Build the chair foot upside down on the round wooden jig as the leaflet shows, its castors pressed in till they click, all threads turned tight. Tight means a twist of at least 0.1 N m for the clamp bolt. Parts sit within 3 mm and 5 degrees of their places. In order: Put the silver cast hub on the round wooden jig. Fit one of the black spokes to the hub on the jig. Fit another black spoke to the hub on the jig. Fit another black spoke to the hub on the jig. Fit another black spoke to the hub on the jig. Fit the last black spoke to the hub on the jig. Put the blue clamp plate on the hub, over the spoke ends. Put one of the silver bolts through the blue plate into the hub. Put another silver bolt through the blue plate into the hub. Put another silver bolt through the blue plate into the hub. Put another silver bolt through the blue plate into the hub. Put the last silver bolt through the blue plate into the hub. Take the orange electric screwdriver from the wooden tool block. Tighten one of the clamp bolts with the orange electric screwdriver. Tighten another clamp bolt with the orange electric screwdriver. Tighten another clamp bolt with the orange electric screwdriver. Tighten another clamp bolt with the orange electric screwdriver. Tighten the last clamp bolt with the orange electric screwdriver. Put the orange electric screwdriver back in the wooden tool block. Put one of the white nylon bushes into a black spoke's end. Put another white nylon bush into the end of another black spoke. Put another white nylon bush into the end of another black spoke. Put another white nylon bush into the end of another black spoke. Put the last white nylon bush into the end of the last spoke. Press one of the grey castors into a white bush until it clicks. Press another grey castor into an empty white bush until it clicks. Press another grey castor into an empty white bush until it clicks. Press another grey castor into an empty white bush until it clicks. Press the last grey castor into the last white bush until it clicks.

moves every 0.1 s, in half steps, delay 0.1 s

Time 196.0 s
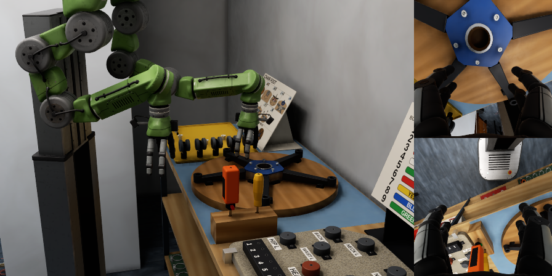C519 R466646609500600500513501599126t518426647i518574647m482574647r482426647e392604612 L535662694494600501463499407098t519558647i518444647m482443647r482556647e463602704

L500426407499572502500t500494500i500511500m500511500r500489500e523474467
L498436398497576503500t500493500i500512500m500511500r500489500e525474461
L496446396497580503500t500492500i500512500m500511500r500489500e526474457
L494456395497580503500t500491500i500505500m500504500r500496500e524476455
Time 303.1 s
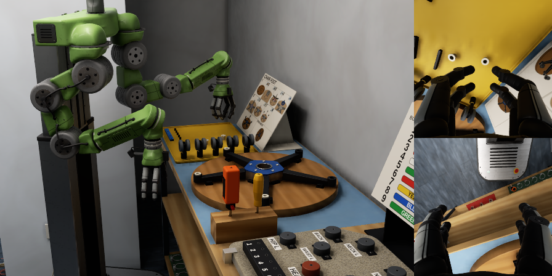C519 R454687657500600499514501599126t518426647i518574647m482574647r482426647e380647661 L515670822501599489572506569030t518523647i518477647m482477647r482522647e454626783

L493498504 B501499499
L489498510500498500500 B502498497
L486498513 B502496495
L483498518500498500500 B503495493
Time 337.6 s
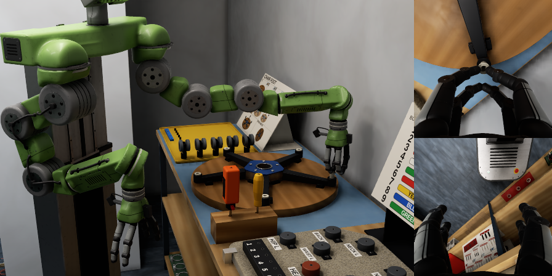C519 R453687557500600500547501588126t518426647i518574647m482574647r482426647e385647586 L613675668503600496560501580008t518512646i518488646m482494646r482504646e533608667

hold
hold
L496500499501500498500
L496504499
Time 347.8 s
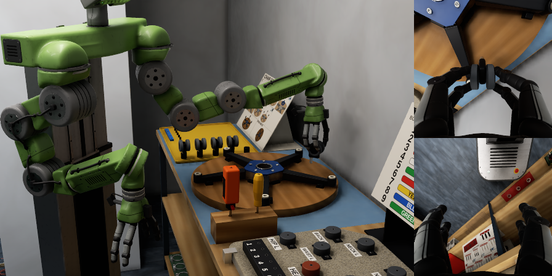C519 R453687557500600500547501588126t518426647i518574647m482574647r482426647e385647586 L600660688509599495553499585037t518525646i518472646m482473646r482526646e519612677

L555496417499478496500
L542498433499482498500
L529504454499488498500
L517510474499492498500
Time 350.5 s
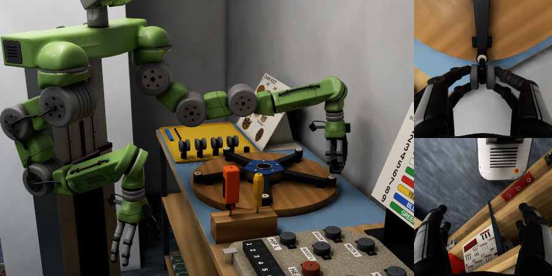C519 R453687557500600500547501588126t518426647i518574647m482574647r482426647e385647586 L613667670512599497539498592037t518525646i518472646m482473646r482526646e528612667

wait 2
L496498499
L496500499501502498500
L496502499
L498506499
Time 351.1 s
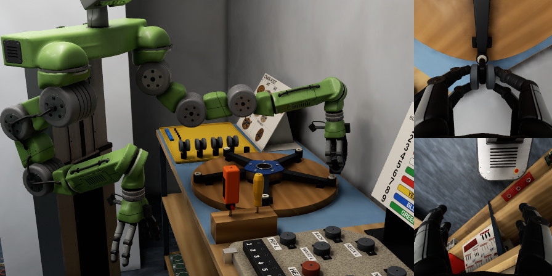C519 R453687557500600500547501588126t518426647i518574647m482574647r482426647e385647586 L613667670513599497539497592037t518525646i518472646m482473646r482526646e528612667

L498508499
L496508499
L496508499
L496508499
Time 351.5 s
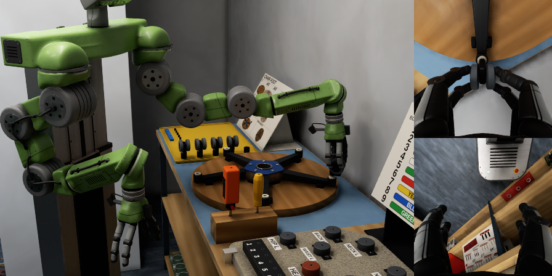C519 R453687557500600500547501588126t518426647i518574647m482574647r482426647e385647586 L613669670513599497540497592037t518525646i518472646m482473646r482526646e528614667

L496512501
L496516501
L496520501
L496524501
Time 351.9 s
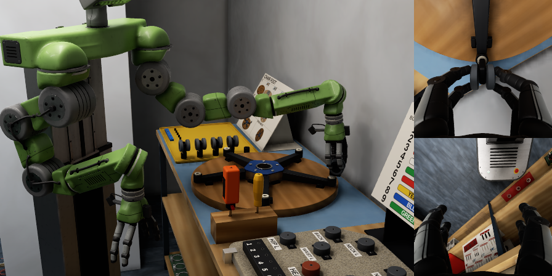C519 R453687557500600500547500588126t518426647i518574647m482574647r482426647e385647586 L613670670514599498539497592037t518525646i518472646m482473646r482526646e528614667

L496526501
L496530501
L496532501t500481493i500528490m500527490r500473490
L496532501
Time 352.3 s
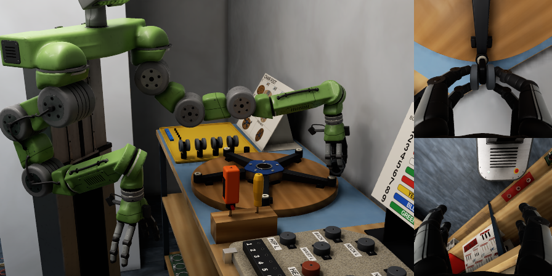C519 R452687557500600500547500588126t518426647i518574647m482574647r482426647e385647586 L613670670514599498539496592037t518525646i518473645m482473646r482526646e528614667

L496528501i500529490m500528490r500472490
L496524501t501479492i500531488m500530488r500470488
L496518501t501478492i500533487m500532487r500468487
L496514501t500477492
L496508501
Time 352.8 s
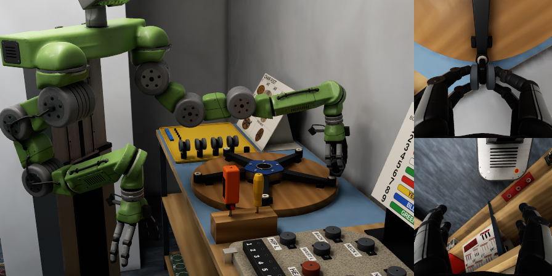C519 R453687557500600500547500588126t518426647i518574647m482574647r482426647e385647586 L613670669514599498539497592037t518525646i518473645m482474646r482526646e528614667

L496504501499500502500
L496500501
L496498501
hold
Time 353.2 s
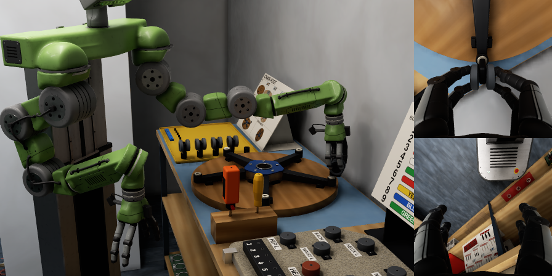C519 R453687557500600500547501588126t518426647i518574647m482574647r482426647e385647586 L613670669513599498540497592037t518525646i518473646m482474646r482526646e528613667

hold
L496496501t500489496i500517495m500517495r500484495
Lt500499500i500501500m500501500r500499500
Lt500501500i500499500m500499500r500501500
L496494501t500501500i500499500m500499500r500501500
L496480501t500502500i500499500m500499500r500501500
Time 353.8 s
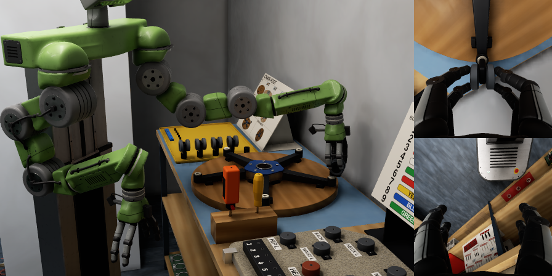C519 R453687557500600500547501588126t518426647i518574647m482574647r482426647e385647586 L613670670513599498539497592041t518527646i518470646m482471646r482528646e528613667

L496464499i500499500m500499500r500502500
L496454499
L497456497t500502500e506480500
L498472499m500499500r500501500e506490500
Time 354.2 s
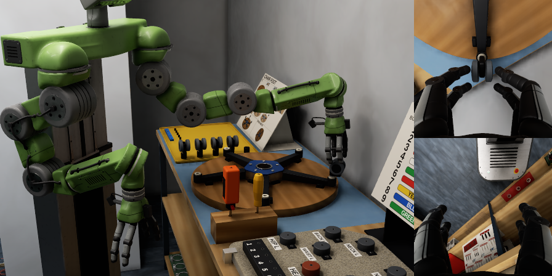C519 R453687558500600500547501588126t518426647i518574647m482574647r482426647e385647586 L613663670513599498539497592043t518529646i518469646m482470646r482530646e528610667

L498488499t500502500r500501500e504496499
Li500499500m500499500e502500499
Lm500499500
L496496501t500501501r500501501
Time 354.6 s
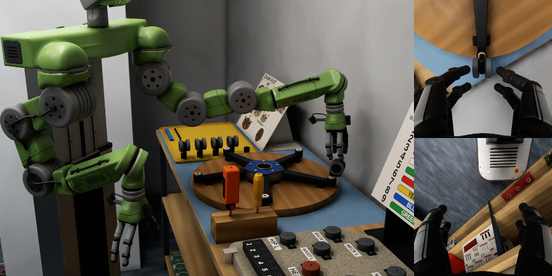C519 R453687557500600500547501588126t518426647i518574647m482574647r482426647e385647586 L613660670513599498539497592046t518531646i518469646m482469646r482531646e528609667

L484490512500504500500
L470484529500508500500
L455482546500512500500
L441486561501516502500
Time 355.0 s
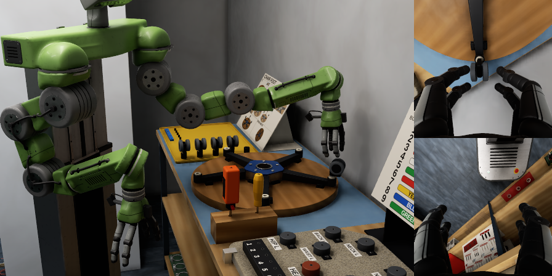C519 R453687557500600500547501588126t518426647i518574647m482574647r482426647e385647586 L609658674513599497543497590047t518532647i518468646m482469646r482532647e526610669

L428490576501520502500
L419492588501524502500
L414496593501524502500
L409498596501524504500
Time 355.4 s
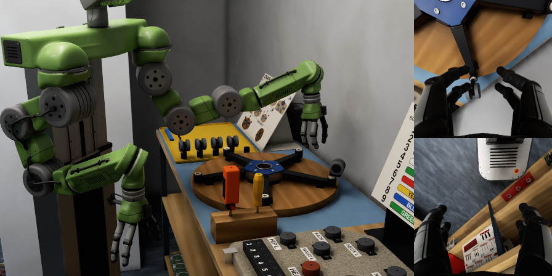C519 R453687558500600500547501588126t518426647i518574647m482574647r482426647e385647586 L594656691512599496556496582047t518532647i518468646m482469646r482532647e516615676

L409500594501526504500
Re500498500 L411502595501526502500e455520538
L411504595501526502500e457514536
L411504597501526504500e459502537
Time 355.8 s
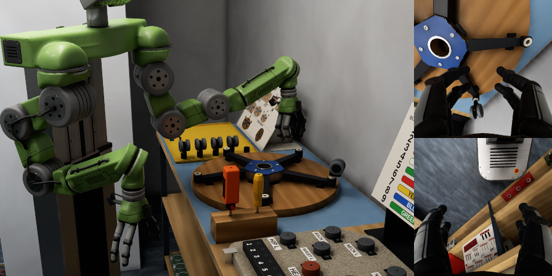C519 R453687558500600500547501588126t518426647i518574647m482574647r482426647e385647586 L573657714510599495572496569047t518532647i518468646m482469646r482532647e502620685

L411504595501524504500e462500535
L411506595501524504500e462496535
L412508593501526502500e464498534
L412508593501526502500e468496537
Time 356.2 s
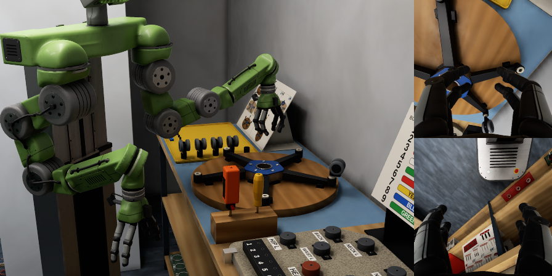C519 R453687558500600500547501588126t518426647i518574647m482574647r482426647e385647586 L557658733507600494583498556047t518532647i518468646m482469646r482532647e495620691

L412514593501524502500e471500538
L414514593501524502500
L417520588501524502500
L420522585501522502500
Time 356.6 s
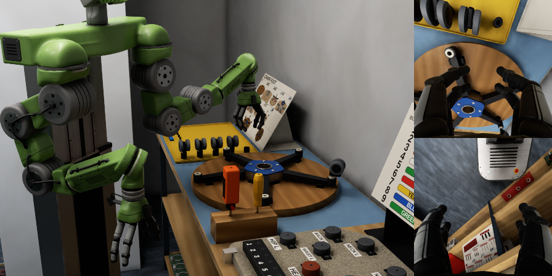C519 R453687558500600500547500588126t518426647i518574647m482574647r482426647e385647586 L539662753505600492592499539047t518532647i518468646m482469646r482532647e489620700

L429526574501518502500
L443526560503516503500
L461530539504512501500
L478532521502506501500
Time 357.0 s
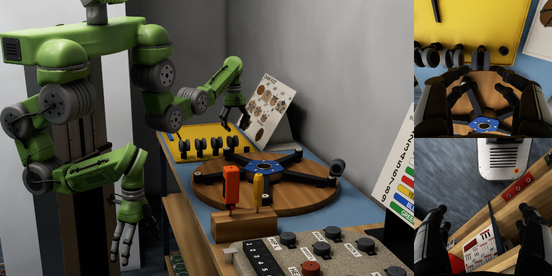C519 R453687558500600500547500588126t518426647i518574647m482574647r482426647e385647586 L526668768502600492596500527047t518532647i518468646m482469646r482532647e485623709

L490520508
hold
L501500498
hold
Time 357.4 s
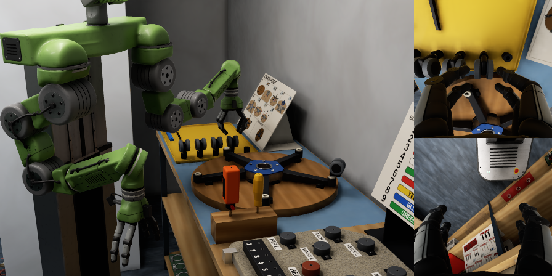C519 R453687558500600500547501588126t518426647i518574647m482574647r482426647e385647586 L524671770502600492597500525047t518532647i518468646m482469646r482532647e484627711

hold
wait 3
L501498496
hold
hold
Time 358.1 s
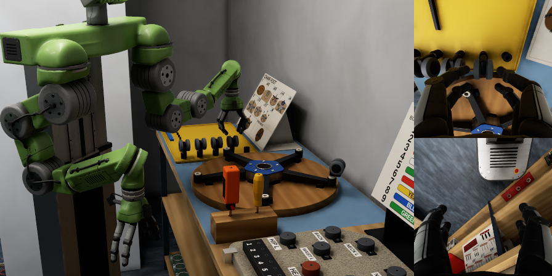C519 R453687558500600500547501588126t518426647i518574647m482574647r482426647e385647586 L524671770502600493597500525047t518532647i518468646m482469646r482532647e484627711

hold
L501510498500502500500
L502522499500504500500
L504528499502504501500
L502528499
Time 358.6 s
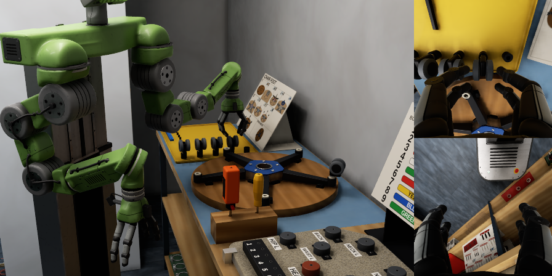C519 R453687558500600500547501588126t518426647i518574647m482574647r482426647e385647586 L524674770502600492597500524047t518532647i518468646m482469646r482532647e484629711

L501524498
L499518498
L499508498501500498500
hold
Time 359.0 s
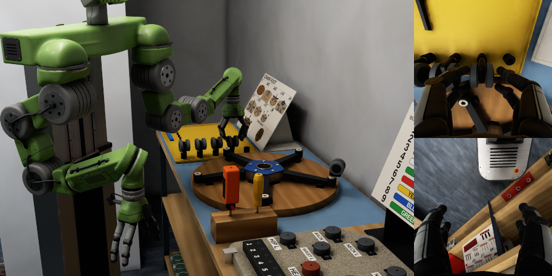C519 R453687558500600500547501588126t518426647i518574647m482574647r482426647e385647586 L525679770501600493597500523048t518532647i518468646m482469646r482532647e485632710

hold
L498500499t500494500i500504501m500504501r500494500
hold
Lt500495499i500505500m500505500
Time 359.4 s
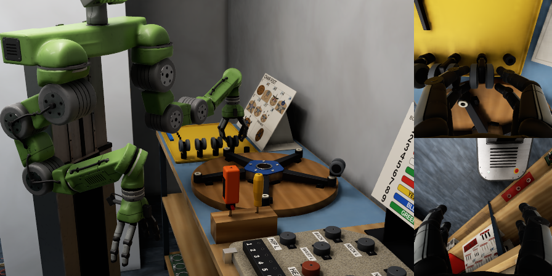C519 R453687558500600500547501588126t518426647i518574647m482574647r482426647e385647586 L525680770502600493597500523046t518530647i518469646m482469646r482530647e484633710

Li500502499m500502499r500498499
Lt500491497i500514496m500514496r500486496
Lt500483495i500525492m500524492r500475491
Lt500478492i500531488m500531488r500469487
Lt500479493i500530489m500530489r500470488
Lt500481493i500528490m500528490r500473490
Lt500483494i500526491m500526491r500475491
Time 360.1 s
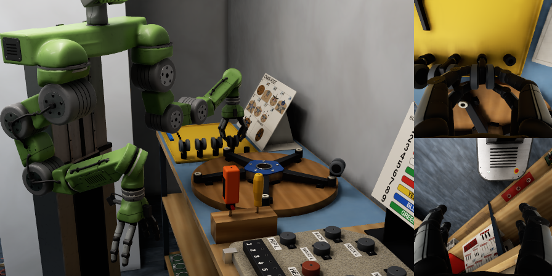C519 R453687558500600500547501588126t518426647i518574647m482574647r482426647e385647586 L525680770502600493597500523037t518525646i518472646m482473646r482526646e484633710

Lt500484495i500525492m500525492r500476492
Li500524492m500524492r500477492
L499496498t501485495i500523493m500523493
L499480498r500478493
L501462498t500485495
L503446497500496500500
L510440494500490500500
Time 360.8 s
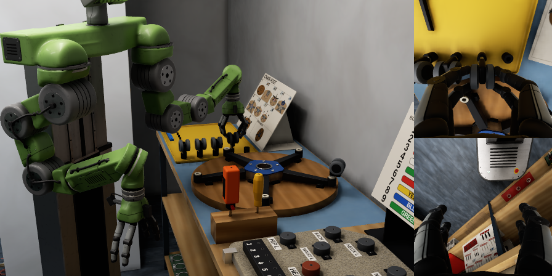C519 R453687558500600499547501588126t518426647i518574647m482574647r482426647e385647586 L525675770502600493597500523037t518525646i518472646m482473646r482526646e484630710

L528450489500474500500
L546464483500458500500
L562474477500442500500
L574476472501432498500
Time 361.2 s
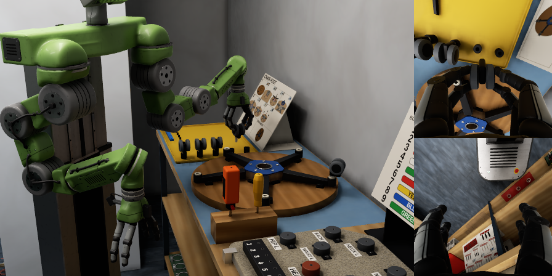C519 R453687558500600499547501588126t518426647i518574647m482574647r482426647e385647586 L534665767504600494586500551037t518525646i518472646m482473646r482526646e489621709

L580480469501426496500
L583484468501422496500
L583486468501420498500
L583488468501420498500
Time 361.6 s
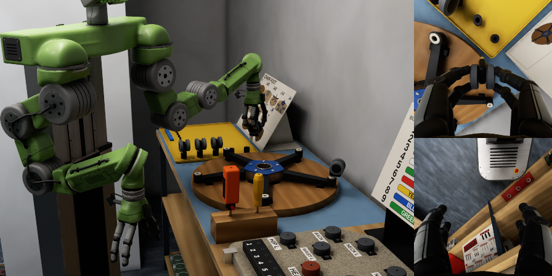C519 R453687558500600500547501588126t518426647i518574647m482574647r482426647e385647586 L550662761507600498551498586037t518525646i518472646m482473646r482526646e494617707

L583490468501420496500e542492488
L583492468501422496500e546496489
L583492468501422496500e550494490
L585492468502420494500e552486491
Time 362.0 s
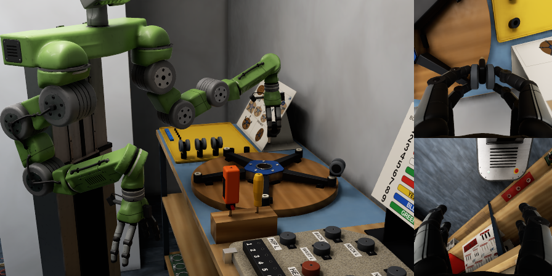C519 R453687558500600500547501588126t518426647i518574647m482574647r482426647e385647586 L568661754508600503495498600037t518525646i518472646m482473646r482526646e503614704

Re501500498 L580496469500422494500e552490491
L576494470499426496500e551482493
L567496474499434496500e550482492
Re501500498 L556498477501446496500e541484492
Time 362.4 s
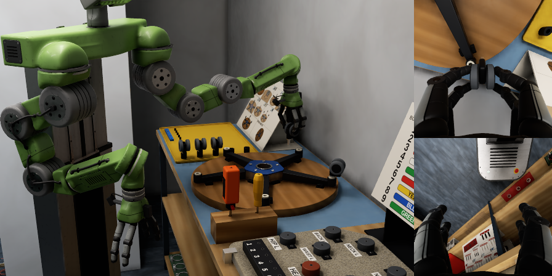C519 R453687558500600500547501588126t518426647i518574647m482574647r482426647e385647586 L586660748508599507442499581037t518525646i518472646m482473646r482526646e515610702

L537504485501464496500
L520508493501478496500
L505508497
L501500498501498498500
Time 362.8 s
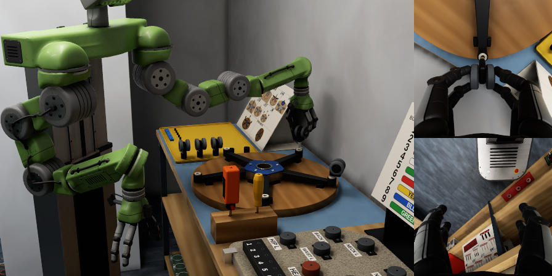C519 R453687557500600500547501588126t518426647i518574647m482574647r482426647e385647586 L593662745507599509424500565037t518525646i518472646m482473646r482526646e522607701

hold
hold
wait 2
L494496500
hold
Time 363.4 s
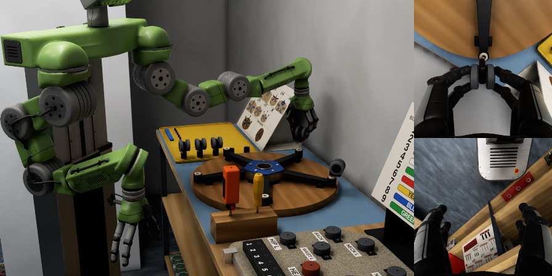C519 R453687557500600500547501588126t518426647i518574647m482574647r482426647e385647586 L594662745508599509424500565037t518525646i518472646m482473646r482526646e522607701

hold
hold
hold
L496498499501500502500
L496502499
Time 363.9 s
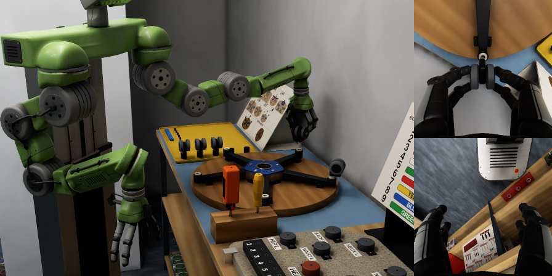C519 R453687558500600500547501588126t518426647i518574647m482574647r482426647e385647586 L593662745508599509424500565037t518525646i518472646m482473646r482526646e522608701

L498504499501500502500
L496508499
L496508499
L496508499
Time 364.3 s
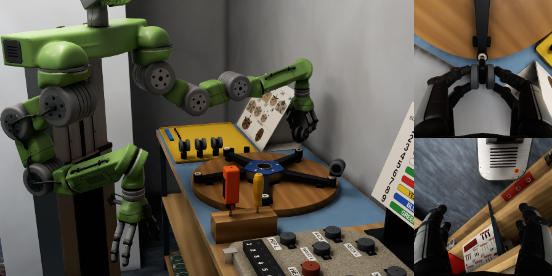C519 R453687558500600500547501588126t518426647i518574647m482574647r482426647e385647586 L593664745506599510424498565037t518525646i518472646m482473646r482526646e522607701

L498506499
L496508499
L496508499
L496506499
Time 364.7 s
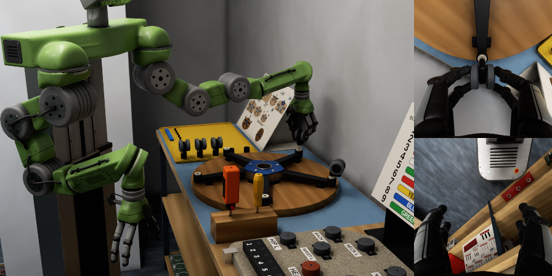C519 R453687558500600500547501588126t518426647i518574647m482574647r482426647e385647586 L593666745506599510424498565037t518525646i518472646m482473646r482526646e522609701

hold
hold
L498496499
hold
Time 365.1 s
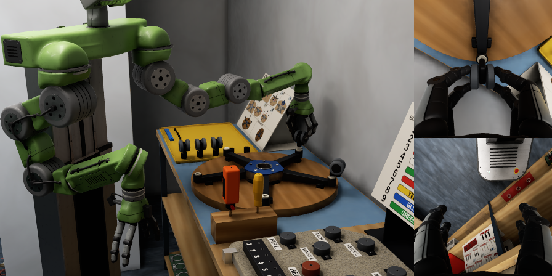C519 R453687558500600500547501588126t518426647i518574647m482574647r482426647e385647586 L593667745506599510424498565037t518525646i518472646m482473646r482526646e522610701

hold
hold
L497500497500502500500
L497502497
L497504497
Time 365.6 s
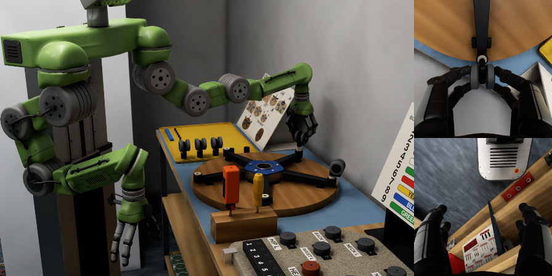C519 R453687558500600500547501588126t518426647i518574647m482574647r482426647e385647586 L593668745506599510424498565037t518525646i518472646m482473646r482526646e522610701

L497506497
L498508499
L498508499
L497508497
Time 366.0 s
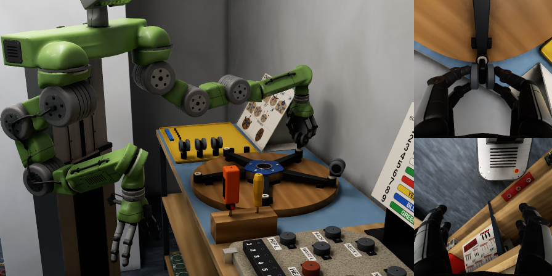C519 R453687558500600500547501588126t518426647i518574647m482574647r482426647e385647586 L593669745506599510424498565037t518525646i518472646m482473646r482526646e522610701

L497512497
L497516497
L497520497
L497524497
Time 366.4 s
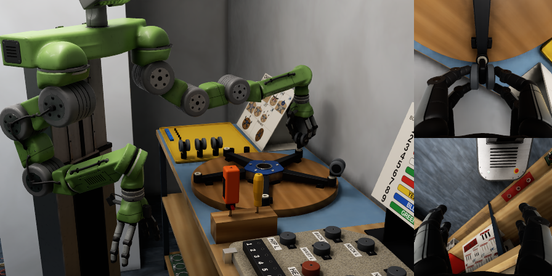C519 R453687557500600500547500588126t518426647i518574647m482574647r482426647e385647586 L593669745506599511424498565037t518525646i518472646m482473646r482526646e522611701

L497528497i500524492m500524492r500477492
L497532497t500484495i500525492m500525492r500476492
L497532497t500483494m500526491r500474491
L495532497t500481494i500527491m500527490r500473490
